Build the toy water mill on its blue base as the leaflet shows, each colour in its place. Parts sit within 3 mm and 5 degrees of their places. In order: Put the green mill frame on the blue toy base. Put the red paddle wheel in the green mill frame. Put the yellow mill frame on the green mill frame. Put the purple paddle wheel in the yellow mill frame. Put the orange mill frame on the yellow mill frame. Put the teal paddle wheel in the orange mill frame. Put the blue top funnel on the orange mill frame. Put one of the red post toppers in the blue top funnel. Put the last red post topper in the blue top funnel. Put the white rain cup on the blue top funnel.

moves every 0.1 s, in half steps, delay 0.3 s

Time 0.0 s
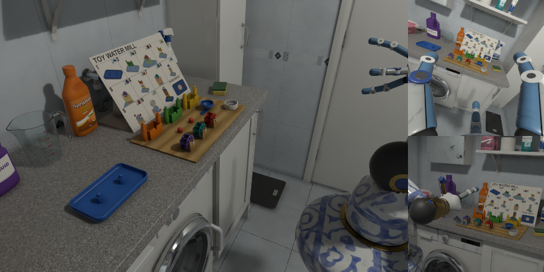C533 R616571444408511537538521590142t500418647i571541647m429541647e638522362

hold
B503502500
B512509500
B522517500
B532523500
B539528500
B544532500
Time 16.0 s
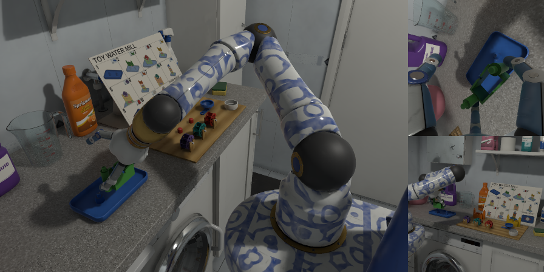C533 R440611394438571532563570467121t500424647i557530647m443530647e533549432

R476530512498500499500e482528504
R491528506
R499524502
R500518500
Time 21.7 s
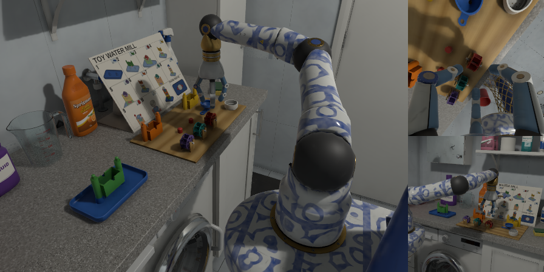C533 R506612484500600500588500453056t500464647i531518647m469518647e571560438

R503534500
R501524498
R498516499
hold
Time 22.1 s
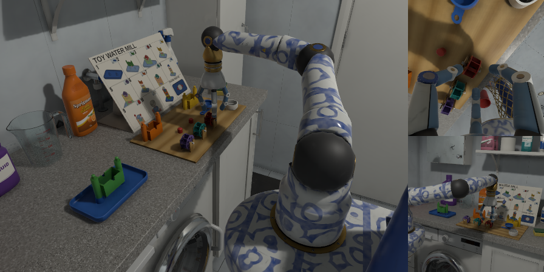C533 R507621484500600500588500453056t500464647i531518647m469518647e574564438

R500502500
hold
hold
hold
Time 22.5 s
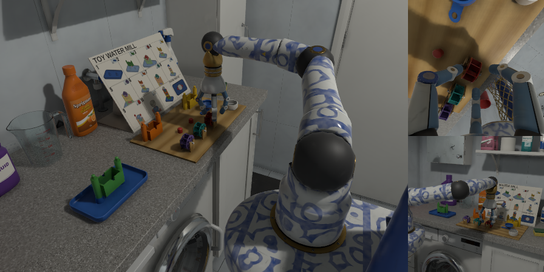C533 R507624484500600500588500453056t500464647i531518647m469518647e574565439

Rt500505500i495497500m504498500
hold
Rt500505500i495497500m504498500
Rt500505500i495497500m504498500
Rt500505500i495497500m504497500
Rt500505500i495497500m504497500
Rt500499500i495497500m504497500
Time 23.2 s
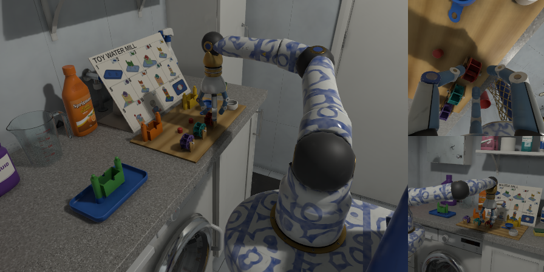C533 R507624484500600500588500453047t500469647i527515647m472516646e574565439

Ri495497499m504498500
Rt500499499i495497499m504498500
Ri495497500m504498500
Rm504498500
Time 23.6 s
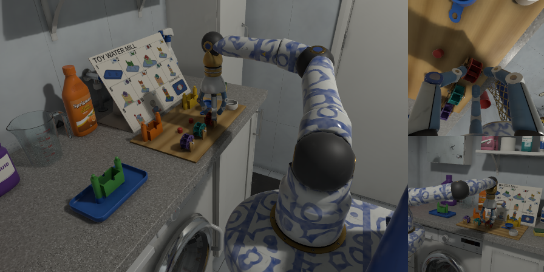C533 R507624484500600500588500453037t500472647i521512647m477513647e574565439

Ri496498500m504498500
Ri495497500m504498500
Ri495497500m504498500
Ri500500499m504497500
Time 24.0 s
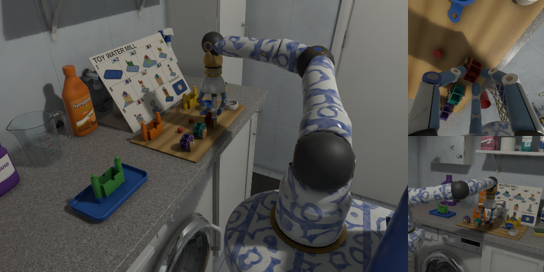C533 R507624484500600500588500453031t500470646i516509647m481511647e574565439

Ri501500499m504497500
Rt500500501m505497500
Rt500501500i497498499m502499499
Rt500505498i493495497m506497496
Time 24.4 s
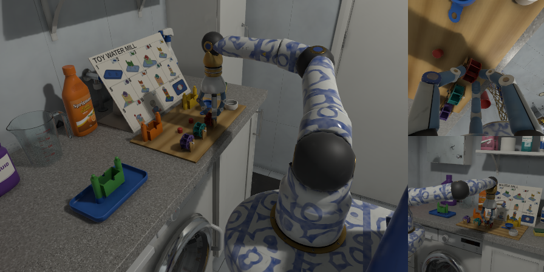C533 R507624484500600500588500453025t500470646i512508647m486508647e574565439

Rt500509497i489493495m509494494
Rt500509497i490494495
Rt500510497
Rm506495496
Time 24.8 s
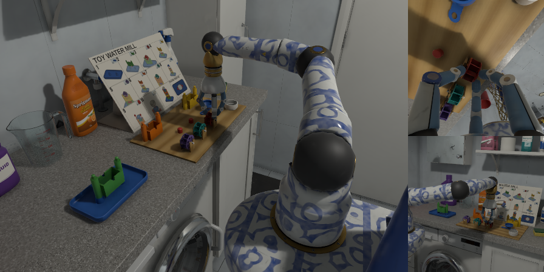C533 R507624484500600500588500453022t500470647i511507646m489507646e574565439

Rt500509497i494494496
hold
R500490500
R500474500
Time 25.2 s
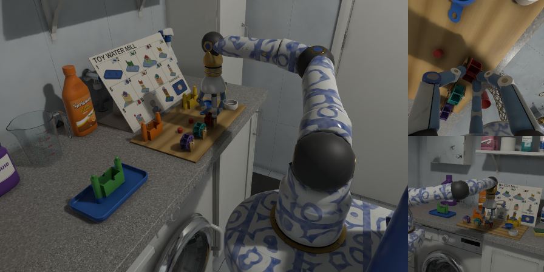C533 R507624484500600500588500453017t500471646i507506645m493506644e574565439

R493454492
R481436478e486472495
R463436460e481472496
R444452441
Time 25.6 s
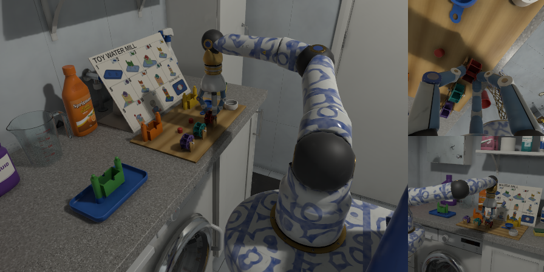C533 R507621484500600500588500453016t500471646i507506644m493506644e574564438

R434466428
R431474423
R431476423e458484499
R429480422
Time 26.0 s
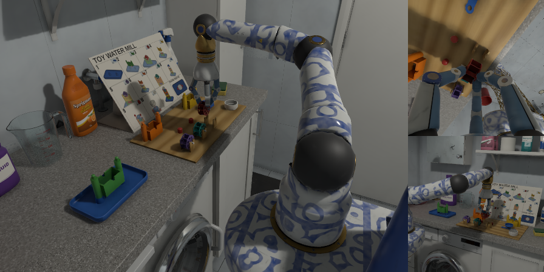C533 R500609475500600501588500453016t500471646i507506644m493506644e570557437

R429482424
R428480423
R431480423e442486494
R431480423e439488492
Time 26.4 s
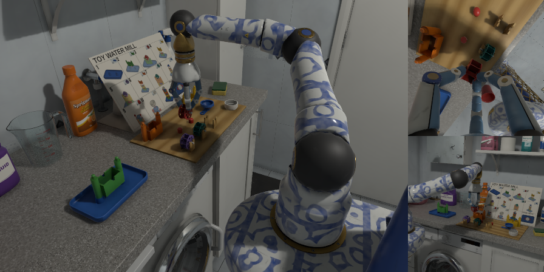C533 R484603458500600501588500453016t500471646i507506644m493506644e561553436

R432480424e437486488
R431480423e433486482
R429480422e430486477
R431482423e429488474
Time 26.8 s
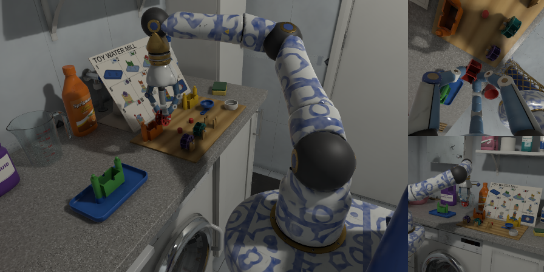C533 R468599441500600501588500453016t500471646i507506644m493506644e548549434

R429486422e427492470
R429492422e427496468
R431500423e428500466
R434510425e431506466
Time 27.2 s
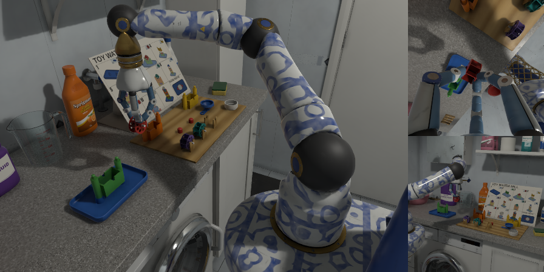C533 R453595423500600500588500453016t500471646i507506644m493506644e532545429

R442524437
R459538454
R476540475i495493496m505494497
R490530490
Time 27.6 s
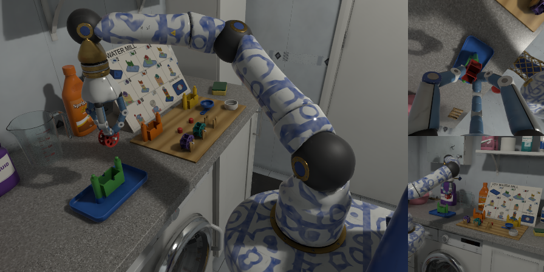C533 R437595406501600500588499453016t500471646i507506644m493506644e515545421

R500518497
hold
hold
hold
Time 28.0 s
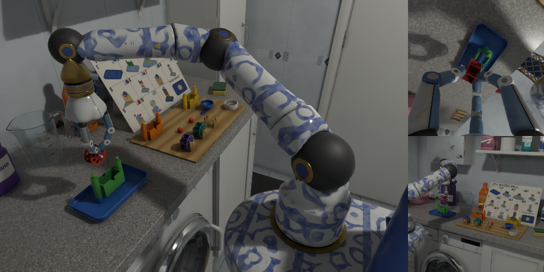C533 R431603399501600500588499453016t500471646i507506644m493506644e508549419

hold
R500500500
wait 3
R512510494502500504500
R524522491502500507500
R528532489502500507500
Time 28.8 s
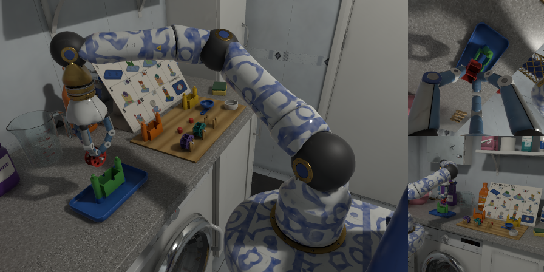C533 R431604399500600500588500453016t500470646i507506644m493506644e509549419

R524540491502500507500i494495496m505495496e524510521
R514542495e512518517
R507540498
R501534498
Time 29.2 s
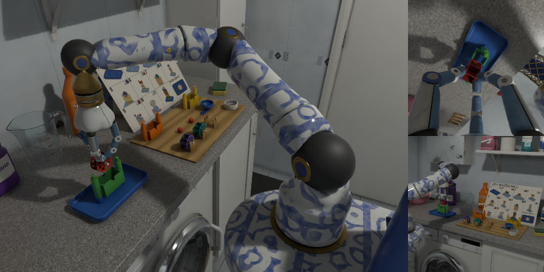C533 R435608397496600502588504453016t500470646i507506644m493506644e514548423

R500526500
R500520500
R500516500
hold
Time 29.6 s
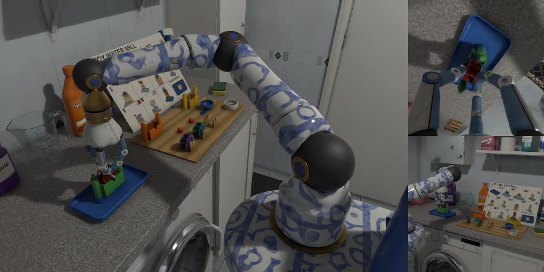C533 R437617397494600502588506453016t500471646i507506644m493506644e515552425

hold
hold
hold
hold
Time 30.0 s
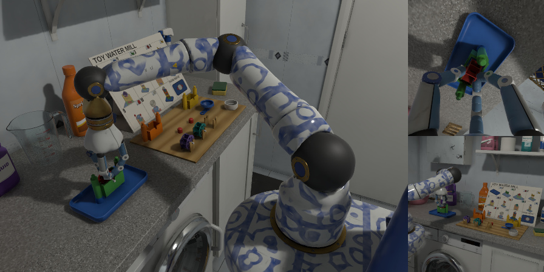C533 R437621397494600502588506453016t500471646i506506644m493506644e515553426

Rt500505498i497497498m503497498
R500498500t500501500i499500500m501500500
Rt500499500i501500500m499500500
R500496500t500499500i502501500m498501500
Rt500498500i502501500m498501500
R500494500t500498500i503501500m497501500
R500482500t500492500i513506501m487506501
R502468504t500487500i522511502m479511502
R508452519503500502500t500483500i525513502m476513502
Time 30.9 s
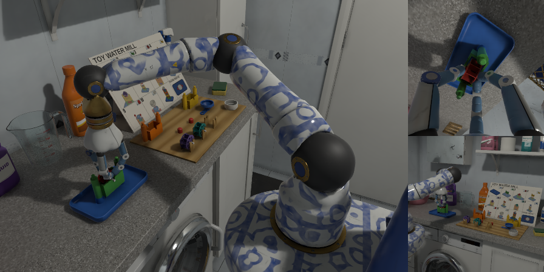C533 R437620397494600502588506453020t500468647i508507645m491507644e515553426

R517440538504500508500t500482500i523512501m477512501e540476510
R530454563504500511500t500482500i520511500m480510500e562484524
R540478583506500512500t500483500i518510500m482510500e576494529
R545492594508500513500t500482500i517510500m483510500e583500530
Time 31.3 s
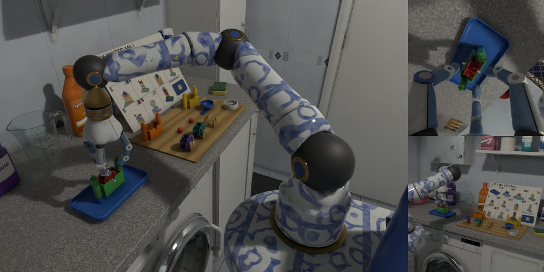C533 R438613398493600503588507453056t500455647i527517647m473517646e517549425

R545498594508500513500t500483500i517509500m483510500e582506527
R544502591507500510500t500487500i516509500m484509500e578510523
R543502592507500510500t500492500e578514519
R545500594508502513500i505503499e578516516
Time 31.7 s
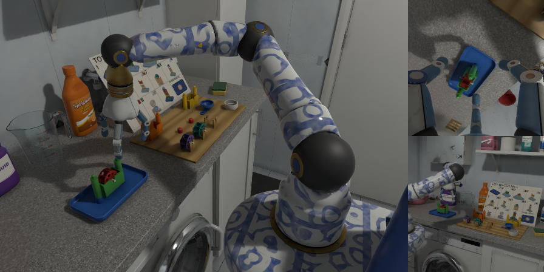C533 R445607416484598508587518454107t500432647i550529647m450529647e534548431

R546502595508502513500t500500499e578520513
R543502592508500513500t500504500e571522508
R541500591508500513500t500505500e566524505
R544500591508500513500t500504500e565526504
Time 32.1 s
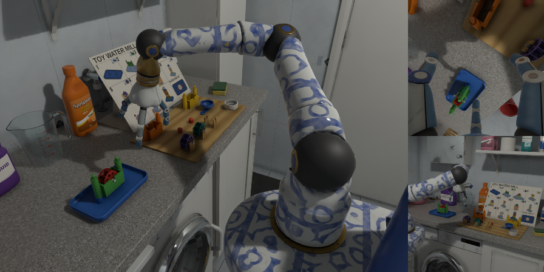C533 R455607436474596513584529455140t500418647i566538647m434538647e551551436

R546502592508500513500e560530503
R545502594509500512500e554532501
R543502592509502512500
R543502592509502514500
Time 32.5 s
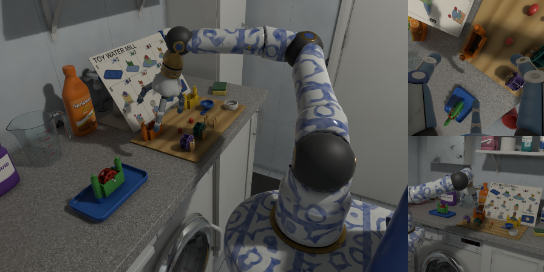C533 R464607457465592518581540457137t500423647i566538646m434538647e566556437

R541502591509500514500
R543502592508500513500e529542502
R545502594508500513500
R543502592509500514500
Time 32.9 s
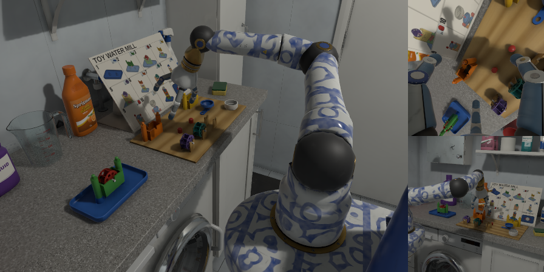C533 R474607478456587523576550459137t500424647i566538646m434538647e577563437

R543502590509502514500
R541502588508502513500
R539502587509502512500
R533500572507502510500
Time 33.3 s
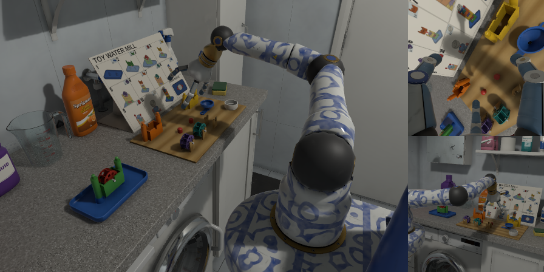C533 R483607499447580527571560463137t500424647i566538646m434538647e582572438

R525500556507500508500
R517500538505500506500
R510500523
R504500511502502501500
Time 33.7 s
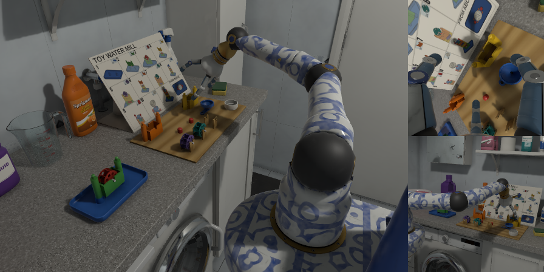C533 R492607518440574531565568465137t500424647i566538646m434538647e581578439

hold
hold
hold
hold
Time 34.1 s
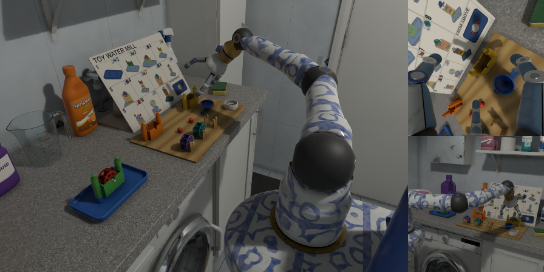C533 R495607524438571533563570467137t500424647i566538646m434538647e580580439

hold
hold
R498498499
hold
R500498500
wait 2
R492508504
R483518510
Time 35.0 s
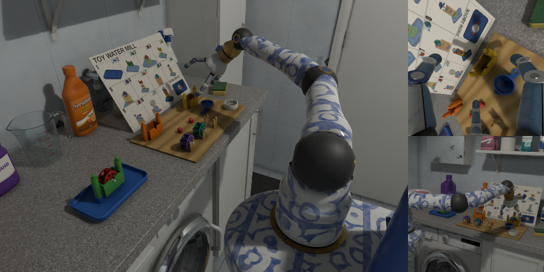C533 R494607524438571533563570467137t500424647i566538646m434538647e580580439

R471532518
R460544523
R458548523500498500500
R460546523
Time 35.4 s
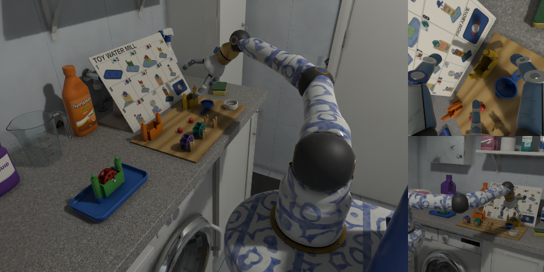C533 R492610526438571533563570467137t500424647i566538646m434538647e578581440

R468536519
R476526512
R484518508503502500500
R488512506
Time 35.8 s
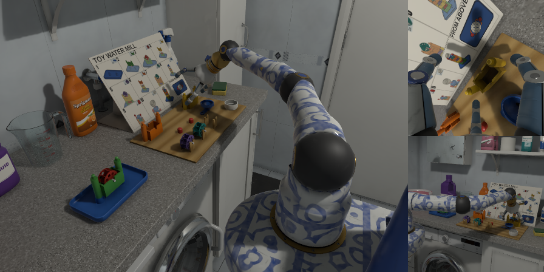C533 R483620531437571532563570467137t500424647i566538646m434538647e566585442

hold
hold
hold
hold
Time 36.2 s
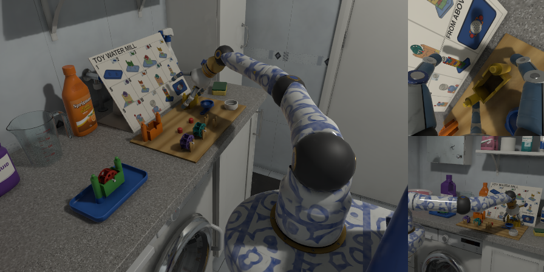C533 R479624532438571533563571467137t500424647i566538646m434538647e561587443

R500500500
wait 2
Ri489493502m510494502
hold
Ri489494501m510494501
Ri492495500m507496500
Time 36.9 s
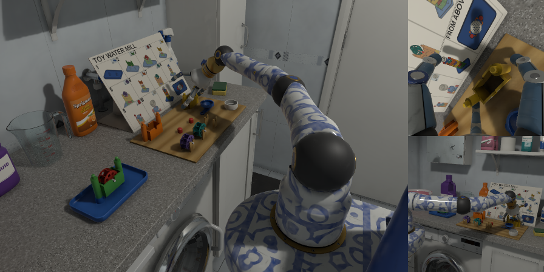C533 R479624533438571533563571467136t500424647i565538647m434538647e561587443

Ri491496500m508496500
Ri488495500m511496500
Ri485496500
Ri486497500
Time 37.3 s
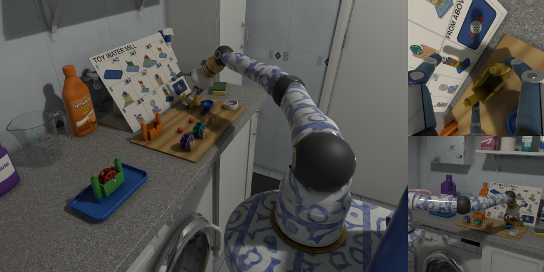C533 R479624533438571533563571467122t500424647i556531648m442532648e561587443

Ri487498500m512498501
Ri488499500
hold
hold
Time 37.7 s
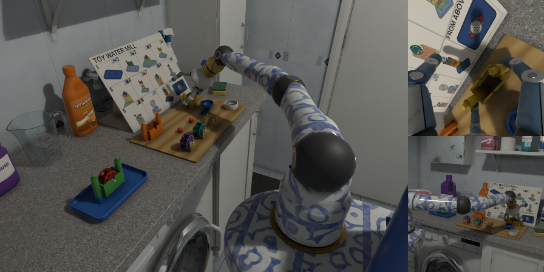C533 R479624533438571533563571467120t500424647i554529647m441531647e561587443

R500484500
R499466494
R492448474
R486438449e542478494
R480444427499500502500e554478491
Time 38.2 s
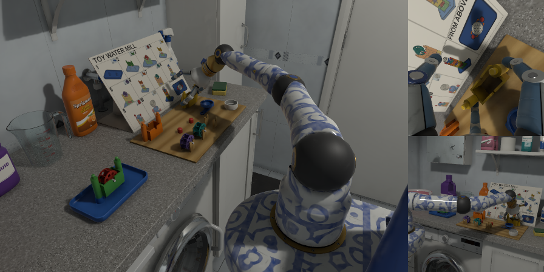C533 R479622532438571533563571467120t500424647i554529647m441531647e561586443

R475460411e557474488
R473476402e548476489
R473482400e537480490
R473484400
